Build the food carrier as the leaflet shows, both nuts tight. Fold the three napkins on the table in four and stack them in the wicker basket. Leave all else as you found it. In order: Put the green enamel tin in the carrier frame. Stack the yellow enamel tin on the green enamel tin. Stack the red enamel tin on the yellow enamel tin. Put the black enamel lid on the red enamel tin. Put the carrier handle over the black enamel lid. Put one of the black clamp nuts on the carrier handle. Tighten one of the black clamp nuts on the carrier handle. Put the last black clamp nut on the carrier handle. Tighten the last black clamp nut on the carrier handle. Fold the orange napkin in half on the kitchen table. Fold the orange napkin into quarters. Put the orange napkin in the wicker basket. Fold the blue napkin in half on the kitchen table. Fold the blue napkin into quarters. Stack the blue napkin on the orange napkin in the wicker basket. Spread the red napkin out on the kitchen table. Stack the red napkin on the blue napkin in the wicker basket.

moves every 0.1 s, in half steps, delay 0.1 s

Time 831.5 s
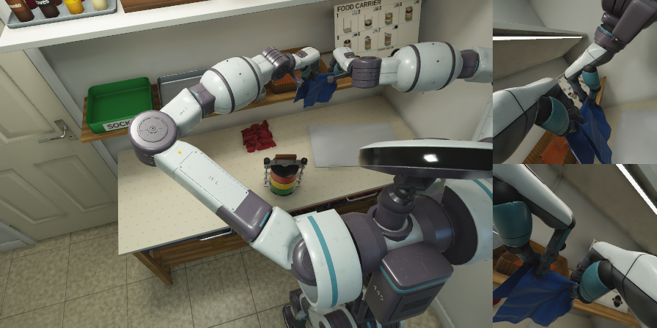C555 R580678482498590544495456590000t520543654i531561655m507563656e698637425 L558675476533588533437547438000t515450653i533444653m505433657e438640367

hold
R500502500 L500502500
R493506498 L493506498
R486510497 L486512497
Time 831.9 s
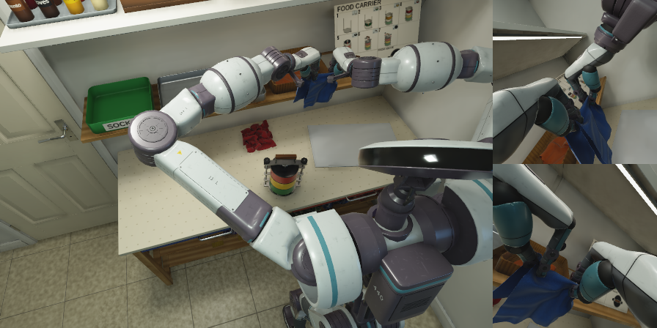C555 R580678482498590544495456590000t520543654i531561655m507563656e698637425 L558675476533588533437547438000t515450653i533444653m505433657e438640367

R480518497500498500500 L477520495500498500500
R477524500 L473528497
R480532503 L477534500500498500500
R486534507500498500500 L484536504
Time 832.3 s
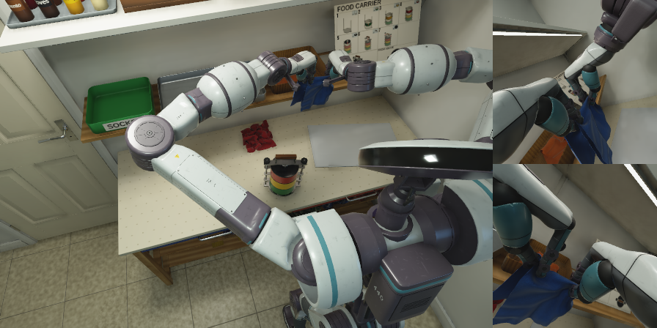C555 R576681481498590544495456590000t520543654i531561655m507563656e695638428 L554679476533588533438547437000t515450653i533444653m505433657e436643365

R493536511e493512509 L491538510e498508501
R497536516e494510506 L495536515e503508508
R497530520 L496532518
R496528525 L494528524
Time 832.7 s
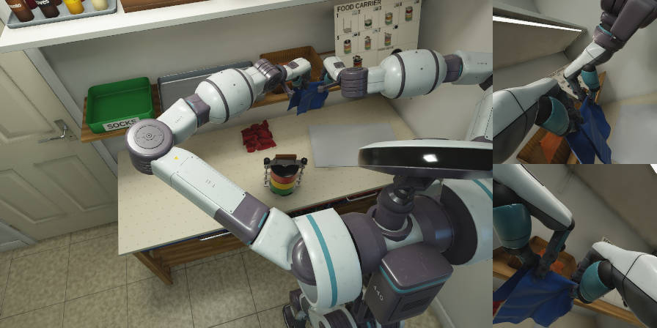C555 R574688483498590544494456590000t520543654i531561655m507563656e692641430 L551686477533588533438547437000t515450653i533444653m505433657e435646365

R493520532 L491520533
R490510538 L488510538
R491504539 L489506540
R491504539e489498506 L491504539
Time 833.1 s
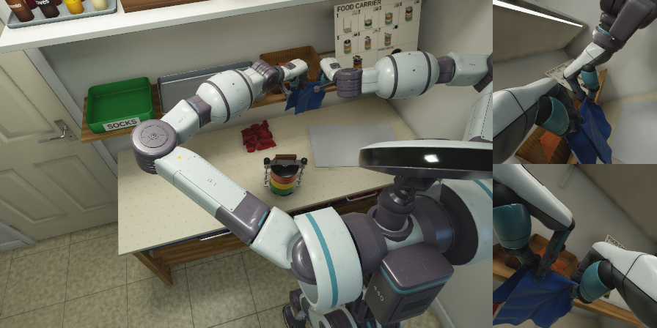C555 R572693490498590544494456590000t520543654i531561655m507563656e690644432 L550691484533588533438547437000t515450653i533444653m505433657e436650368

R491502539501500502500 L491502539
R491500539 L489500540e511512519
R491500539 L489502540e511510519
R491500539 L489502540
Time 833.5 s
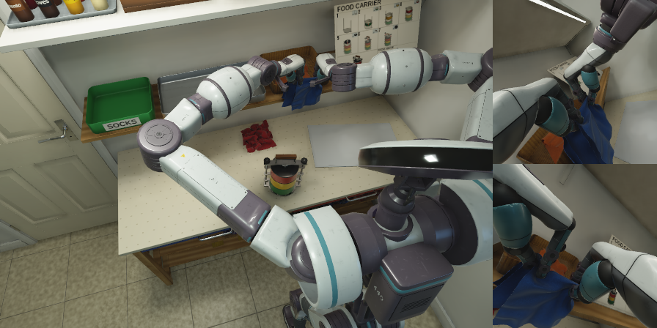C555 R570694498497590544494456590000t520543654i531561655m507563656e687644434 L547691492533588533438547437000t515450653i533444653m505433657e438654373

R491502539 L488504538
R491498541 L489500540
R491500539e483498506 L489500540
R491502539 L488504538
